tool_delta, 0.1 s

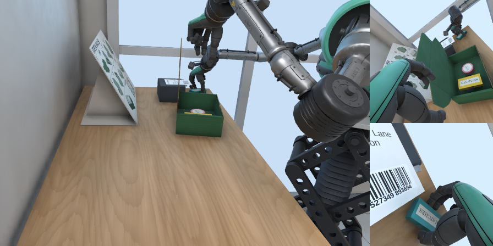R 99 436 1384, 18 98 12, -58 0 81, 49, tips 15 14 125, 24 80 126, 7 77 125, -10 41 66, -21 39 60. L 71 167 847, -5 98 17, 29 18 -94, 59, tips 15 -10 125, 24 -84 126, 7 -84 125, -10 -40 66, -21 -40 59. Base. Camera 454, 3 41 91, 100 -8 0

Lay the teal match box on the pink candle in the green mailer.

R500500500500500500492t500504500i500494500m500495500r500500500l500500500 L500500500500500500501t500500500i500499500m500500500r500500499l500500500 B500500500
